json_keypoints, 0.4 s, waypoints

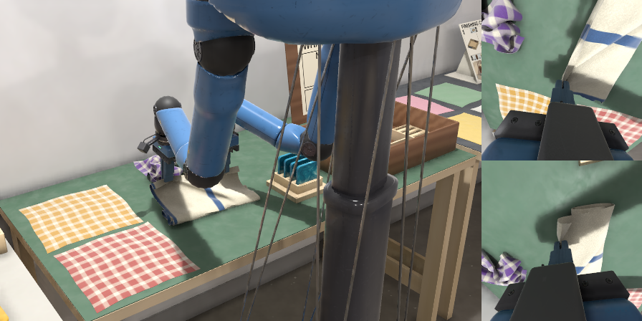R 457 -175 878, 3 -1 -100, -98 22 -4, 2. L 529 -5 893, 12 -2 -99, -97 22 -13, 2. Base. Camera -681 1035 1678, 60 -68 -42, -75 -66 -1
{"right": {"points": [452.5, -174.1, 998.4, 467.6, -177.5, 878.8, 445.9, -172.6, 878.1]}, "left": {"points": [514.3, -1.8, 1011.7, 518.3, -2.2, 891.2, 539.9, -7.2, 894.0]}, "base": [0.0, 0.0, 0.000]}

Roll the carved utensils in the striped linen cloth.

{"right": {"points": [489.9, -182.4, 966.3, 489.4, -182.2, 845.7, 467.1, -177.1, 848.0]}, "left": {"points": [549.8, -9.8, 972.3, 544.2, -8.0, 851.9, 566.6, -13.2, 853.0]}, "base": [-0.2, 0.1, 0.000]}
